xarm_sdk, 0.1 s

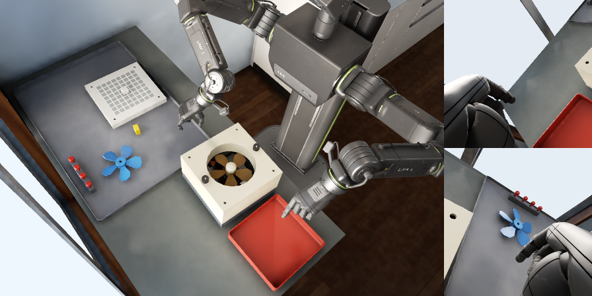R 495 -121 163, -1 -1 -100, 90 -44 0, 33, tips 13 8 104, 12 70 105, 5 37 62, -9 34 55, -18 33 50. L 503 321 290, 0 0 -100, -97 26 0, 61, tips 13 11 103, 13 -89 104, 5 -36 63, -8 -33 56, -18 -33 50. Base. Camera 920 417 1138, -39 -36 -85, -73 68 5
right.set_servo_cartesian([495.1, -120.5, 163.0, -179.8, 0.4, 63.6])
right.set_gripper_position(347)
right.move_thumb(12.7, 8.0, 104.4)
right.move_index(12.4, 70.2, 105.5)
right.move_middle(5.5, 36.8, 62.0)
right.move_ring(-8.5, 33.9, 55.3)
right.move_little(-18.0, 32.6, 50.0)
left.set_servo_cartesian([502.5, 321.3, 289.8, -180.0, 0.0, -105.0])
left.set_gripper_position(640)
left.move_thumb(12.7, 10.6, 103.2)
left.move_index(13.1, -88.9, 103.9)
left.move_middle(4.8, -36.4, 62.8)
left.move_ring(-8.5, -33.4, 55.6)
left.move_little(-17.7, -33.2, 50.2)
base.move(0.0, 0.0, 0.0)

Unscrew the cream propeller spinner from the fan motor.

right.set_servo_cartesian([488.5, -44.2, 172.5, -179.8, 0.5, 58.9])
right.set_gripper_position(349)
right.move_thumb(12.8, 7.5, 104.4)
right.move_index(12.5, 70.3, 105.5)
right.move_middle(5.5, 36.8, 62.1)
right.move_ring(-8.6, 33.8, 55.3)
right.move_little(-17.4, 32.7, 49.4)
left.set_servo_cartesian([502.4, 321.8, 289.5, -179.9, -0.1, -105.0])
left.move_thumb(12.6, 10.3, 103.3)
left.move_index(13.2, -89.1, 104.2)
left.move_middle(4.8, -36.4, 62.7)
left.move_ring(-8.5, -33.5, 55.3)
left.move_little(-18.1, -32.8, 50.9)
base.move(0.1, 0.1, 0.0)
